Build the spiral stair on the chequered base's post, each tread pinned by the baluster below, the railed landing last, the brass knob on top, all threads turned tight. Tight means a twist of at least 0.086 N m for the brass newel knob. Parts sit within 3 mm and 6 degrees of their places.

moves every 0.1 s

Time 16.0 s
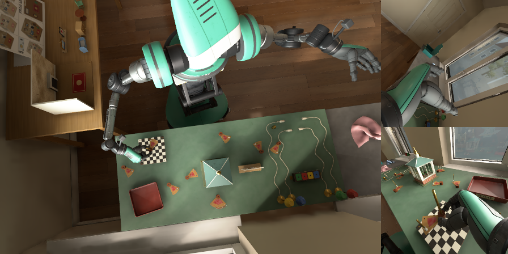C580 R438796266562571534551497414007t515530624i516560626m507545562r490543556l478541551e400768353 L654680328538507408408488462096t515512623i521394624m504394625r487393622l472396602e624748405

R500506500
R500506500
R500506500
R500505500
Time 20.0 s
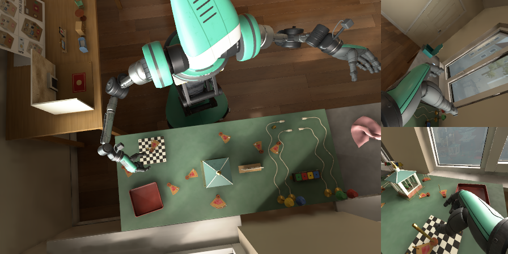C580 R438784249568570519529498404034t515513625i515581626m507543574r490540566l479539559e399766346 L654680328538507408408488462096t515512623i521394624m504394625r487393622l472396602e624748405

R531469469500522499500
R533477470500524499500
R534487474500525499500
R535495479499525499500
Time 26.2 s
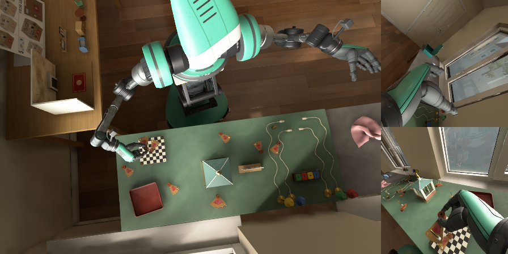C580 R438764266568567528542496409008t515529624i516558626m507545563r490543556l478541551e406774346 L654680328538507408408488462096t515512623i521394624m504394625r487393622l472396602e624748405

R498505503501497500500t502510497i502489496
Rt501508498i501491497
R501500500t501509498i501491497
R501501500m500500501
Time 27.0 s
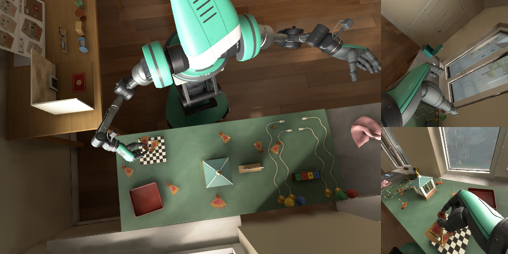C580 R438768266569566530542498409009t515528625i516558626m507545563r490543556l478542551e407774347 L654680328538507408408488462096t515512623i521394624m504394625r487393622l472396602e624748405

R500507500
R500508500
R500511501
R500516501
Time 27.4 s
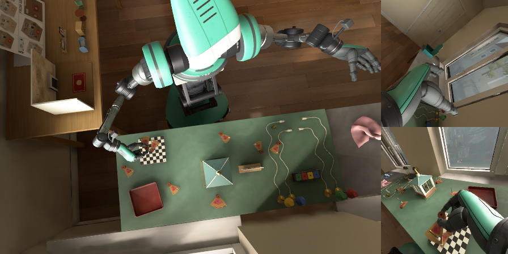C580 R438772266569565530541498409009t515528624i516559626m507545563r490543556l478542551e408775348 L654680328538507408408488462096t515512623i521394624m504394625r487393622l472396602e624748405

R500522501
R500527501
R500530501
R500530501t501511497i502488496
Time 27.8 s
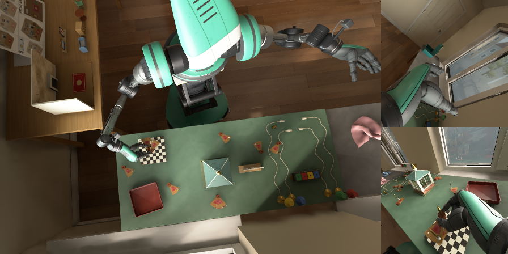C580 R438783266570565530541498409008t515528624i516559626m507545564r490543556l478542551e410777351 L654680328538507408408488462096t515512623i521394624m504394625r487393622l472396602e624748405

R500526501t501512497i502486496
R500519500t502514497i503485495m500500499
R500510500t502515496i503483494l500500499
Rt502513496i503484494
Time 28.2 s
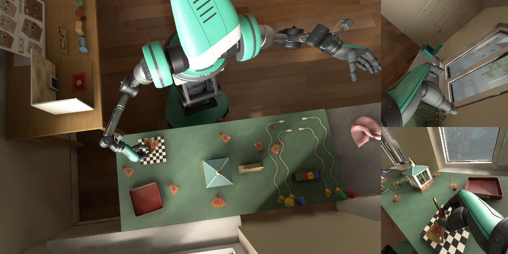C580 R438790266570565530541498409008t515529624i516559626m507545563r490543556l478542551e412779352 L654680328538507408408488462096t515512623i521394624m504394625r487393622l472396602e624748405

Rt501508498i501490497
hold
Rm500500501l500500501
R500500501500501500500
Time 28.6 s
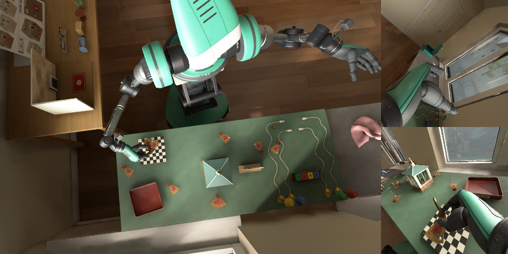C580 R438790266569566530541498409008t515528624i516559626m507545563r490543556l478542551e412779352 L654680328538507408408488462096t515512623i521394624m504394625r487393622l472396602e624748405

R500500501500503500500
R500502501
R500504501t502510498i502488496
R500506500t502509498i502489496
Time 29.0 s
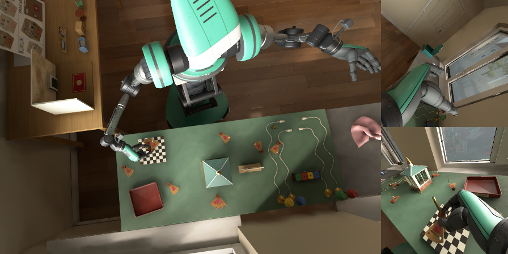C580 R438791266570566528539498408008t515529624i516559626m507545563r490543556l478542551e413779354 L654680328538507408408488462096t515512623i521394624m504394625r487393622l472396602e624748405

R500506500t502511497i502487495m499500499
R501506501t502513497i502485495l501500500
R500506501t501509498i501490497
R500506501i501489497
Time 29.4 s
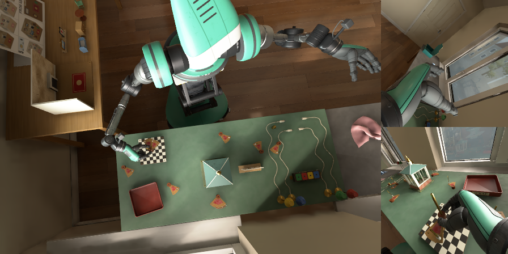C580 R438793266570565528539498408008t516529624i516559626m506545563r490543556l478542551e413780354 L654680328538507408408488462096t515512623i521394624m504394625r487393622l472396602e624748405

R500506500t501511497i502487495
R500506500t501508498i502489496
R500505500i502489497
R500505501m500500501
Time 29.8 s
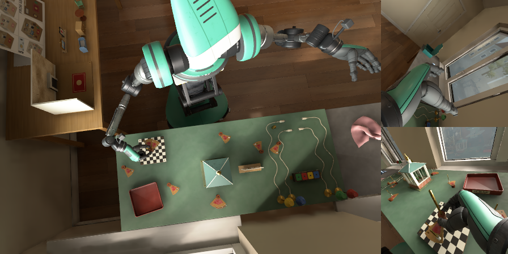C580 R438796266570565528539498408008t515528624i516559626m506545563r490543556l478542551e414780354 L654680328538507408408488462096t515512623i521394624m504394625r487393622l472396602e624748405

R500506501r500499500
R500506501
R501506500t501510498i502487496
R501506500t501511497i502485495
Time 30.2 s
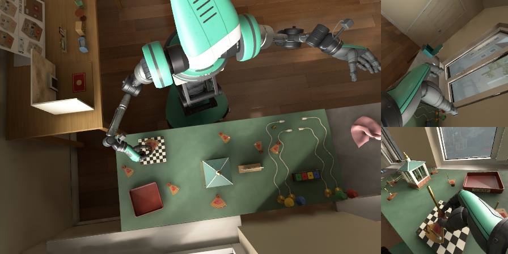C580 R438798266570565528539498408008t515529624i516559626m506545563r490543556l478542551e414780354 L654680328538507408408488462096t515512623i521394624m504394625r487393622l472396602e624748405

R500506501t501513496i502484494m500500499r500501500
R500506501t502515496i502483494
R500506501t502510498i502488496r500501499
R500506501t502511497i503486495
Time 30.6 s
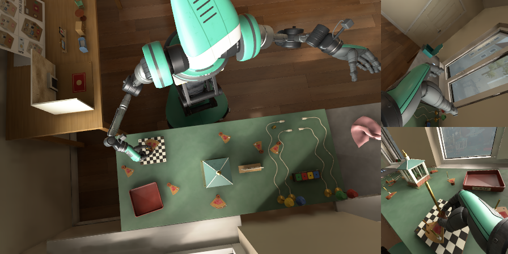C580 R438801266570565528539498408008t515529624i516559626m506545563r490544556l478542551e415781354 L654680328538507408408488462096t515512623i521394624m504394625r487393622l472396602e624748405

R500505501t502513496i503484494
R501506501t502515496i503483493
R501505501t502516495i503481492
R500503501t502517495i503480492
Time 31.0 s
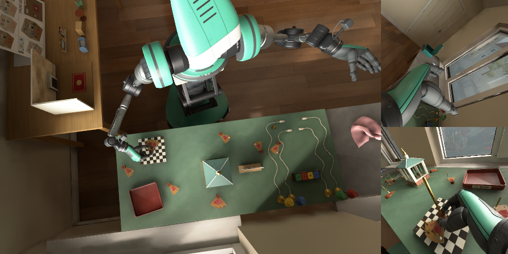C580 R437803266570565528538498408007t516529624i518559626m506545563r490544556l478542551e415781355 L654680328538507408408488462096t515512623i521394624m504394625r487393622l472396602e624748405

hold
R501501501
hold
Rt500513497i499484494
Rt500504499i499495498
R500500501t500499500i501500500
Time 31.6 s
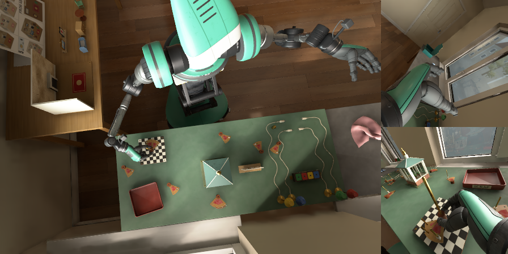C580 R437803266570565528539498408008t517529624i518560626m506545563r490544556l478542551e415781354 L654680328538507408408488462096t515512623i521394624m504394625r487393622l472396602e624748405

Rt500499500i502501500
R500500500t500498500i501501500
Rt500497500i500502500
Rt500493500i500506499m500500502r500499501l500499501
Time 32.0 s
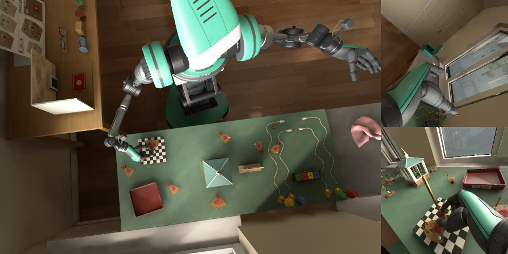C580 R437803266570565528539498408011t517527624i519562626m506545563r490544556l478542551e415781354 L654680328538507408408488462096t515512623i521394624m504394625r487393622l472396602e624748405

Rt499492500i498508499m500499506r500500503l500499504
Rt498493500i497506499m500498507r500499504l500499503
Rt498496500i497503500m500499507r500498507l501499506
Rt497497500i498500500m500500506 Li499500500m500507500r500502500
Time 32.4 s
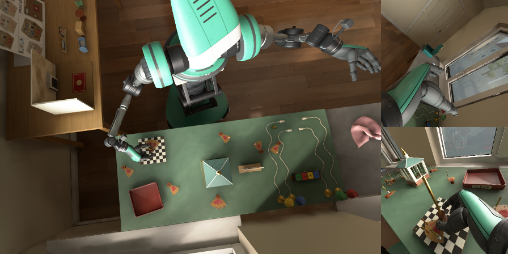C580 R437803266570565528539498408021t517520624i516569625m506543571r490541562l479540557e415781354 L654680328538507408408488462096t515512623i521394624m504394625r487393622l472396602e624748405

Rr500500503l501499504 Li497500500m500533494r500520501l501508504
Rt497499501i499499500r500500502l500500502 Li495500500m501555473r501551487l503537506
Rl500500501 Li495500500m502550457r502562457l507561486
Rt496500500 Lm502527461r502541448l506553460
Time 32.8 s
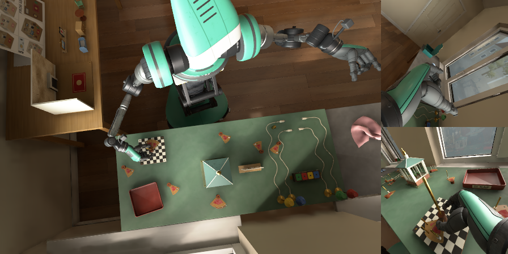C580 R437803266570565528539498408021t516520625i515569626m506543574r490541565l479539559e415781354 L654680328538507408408488462075t515512623i516395624m505449599r488446606l475436607e624748405

Rr500499501 Lr502514463l504526456
Rt496500500 Lm501503492r501501487l500503474
Rt496501500 Lm500500495l500500492
Lr500500496l501500495
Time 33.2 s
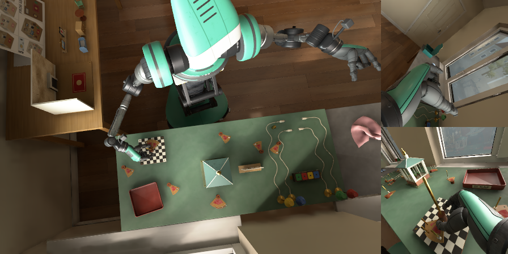C580 R437803266570565528539498408021t516520625i515569626m506543574r490540566l479539559e415781354 L654680328538507408408488462072t515512623i515395624m506457576r490460570l479462563e624748405

Ll500500496
Lr500500498l500499497
Rt496502499 Lr500500499
hold
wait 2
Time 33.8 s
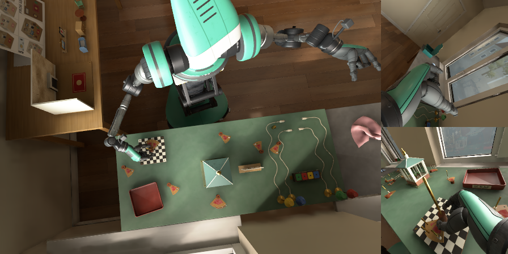C580 R437803266570565528539498408020t515521624i515569626m506543574r490540566l479539559e415781354 L654680328538507408408488462072t515512623i515395624m506456575r490460566l479461559e624748405

R491492496t496494500i500507500 L498508493502506500500t500495502i500510502
R482482490t496492500 L497517485505512500500t500490502i500516502
R485474480t500493500 L497526477507517500500t500489501i500516501
R497474471t503499500 L496531473508520500500t500488500i500511500
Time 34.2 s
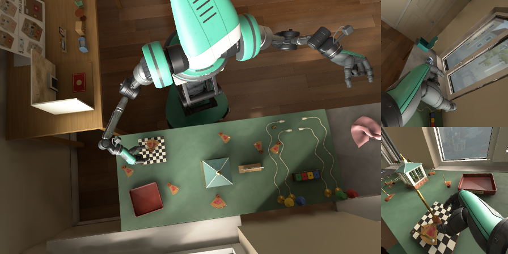C580 R432795261570565528539498408031t512514624i515576626m506543574r490540566l479539559e412779350 L652688321521513403403491478053t515501625i515412626m506456575r490460566l479461559e622753405

R519480464500500501500t503503500 L496535470509523500500t500490500i500509500
R537488461 L496536468509524500500t500489500i500505500e491514503
R546492460500500501500 L496537467509524500500t500499500i500501500e494508504
R547493461500500501500 L495538467510524499500t500491499i501509499m500500498r500499499l500500499
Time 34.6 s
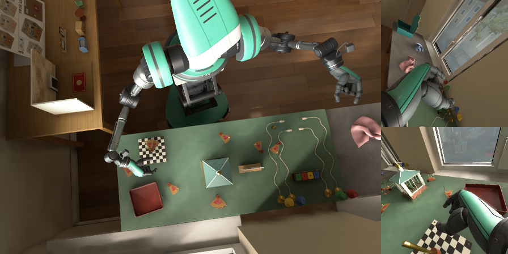C580 R446790245569566529539499408028t515517624i515576626m506543574r490540566l479539559e413777336 L649704308489526404401492510041t515492625i515417626m506456575r490460566l479461559e618759405

R543493464499500501500 L493537469509524498500t500500499i500501500m500500499r500499500l501500500
R539495468 L491537471509525496500t500497500
R531496474 L490537472509525495500t500499500m500500501r500500501l500500501
R524497481 L490537472508524494500
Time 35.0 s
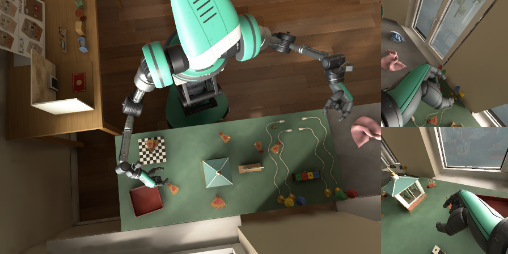C580 R461788233569567529540499408028t515517624i515576626m506543574r490540566l479539559e418775323 L644719296459540418410494542036t515488624i515419626m506456574r490460566l479461560e619758405

R513498490 L490537471508524494500
R505499497 L489538471508524494500
L487537472508524493500
L486537474507524493500
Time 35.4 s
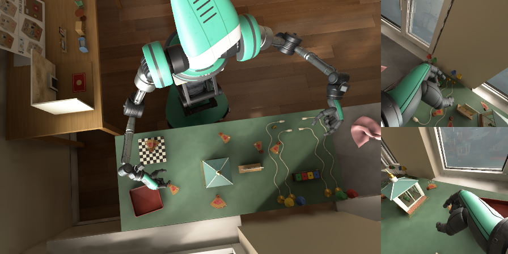C580 R463788231569567528539498408028t515517624i515576626m506543574r490540566l479539559e419775321 L638735286438552441429495570035t515487624i515419626m506456574r490460566l479461560e623753401

L484537476506524492500
L482538478505524491500
L480538479504524490500
L479538480503524490500
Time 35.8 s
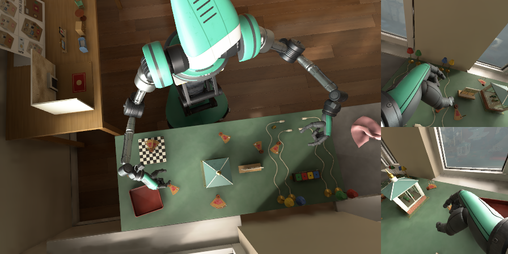C580 R463788231569567528539498408028t515517624i515576626m506543574r490540566l479539559e420775321 L631751277430563468456497590035t515487624i515419626m506456574r490460566l479461560e625752390

L478538480503525489500
L478537481503525489500
L477537482502524490500
L475538484500524490500
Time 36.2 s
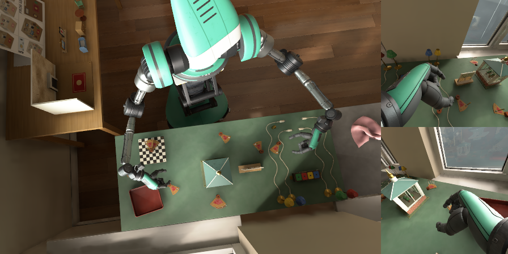C580 R463788231569567528539498408028t515517624i515576626m506543574r490540566l479539559e420775321 L622767271432574494489498599035t515487624i515419626m506456574r490460566l479461560e622754374

L473538486499524489500
L473537487497524489500
L472537488497524490500
L472538489497523490500
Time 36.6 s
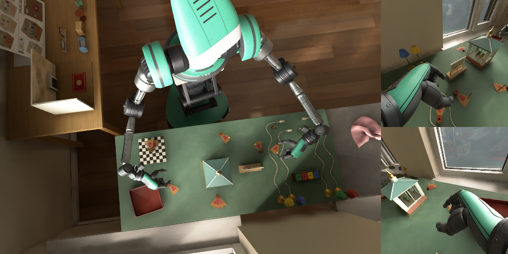C580 R463788231569567528539498408028t515517624i515576626m506543574r490540566l479539559e420775321 L611783266445582513524501597035t515487624i515419626m506456574r490460566l479461560e616756361

L475536490497521491500
L479534491497518492500
L485530494498513494500
L491526497499508496500
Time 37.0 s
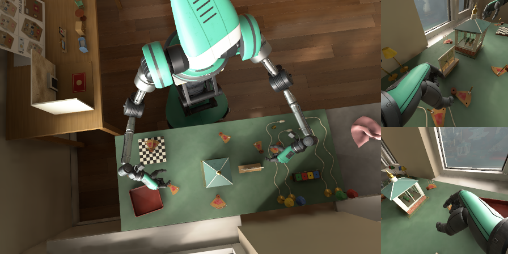C580 R463788231569567528539498408028t515517624i515576626m506543574r490540566l479539559e419775321 L603797263457588521545500589035t515487624i515419626m506456574r490460566l479461560e610757352

L497515499
L500505500
L500500500
hold
L499501500t500497500i500503500
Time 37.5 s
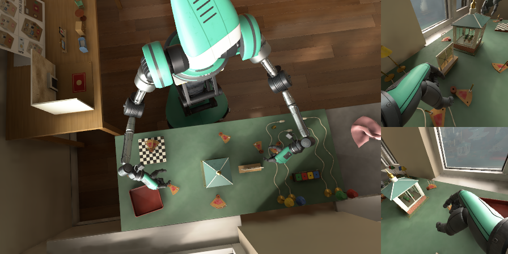C580 R463788231569567528539498408028t515517624i515576626m506543574r490540566l479539559e420775321 L603800263459588522546500589035t515487624i515419626m506456574r490460566l479461560e609758351

L497505501t500495500i500505500
R500500500500500501500 L495510503t500495500i500505500
L494514504t500496500i500505500
R500499500 L493515504t500496500i500505500
